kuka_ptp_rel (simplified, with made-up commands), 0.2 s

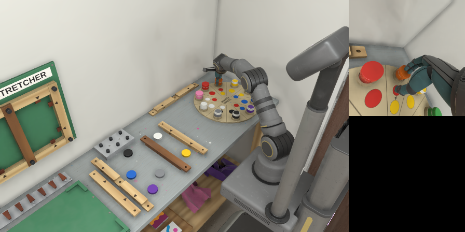R joints 21 41 -10 72 -24 36 50, 566 -316 50, 3 -3 -100, 49 -87 4, 46, tips 13 9 104, 18 68 105, 3 68 104. Torso joints 495. Base. Camera -224 878 1019, 52 -55 -65, -74 -68 -1

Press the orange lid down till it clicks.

PTP_REL {A1 -0.51, A2 -4.64, A3 0.55, A4 2.85, A5 0.15, A6 1.21, A7 -1.56}
GRIP(47.6)
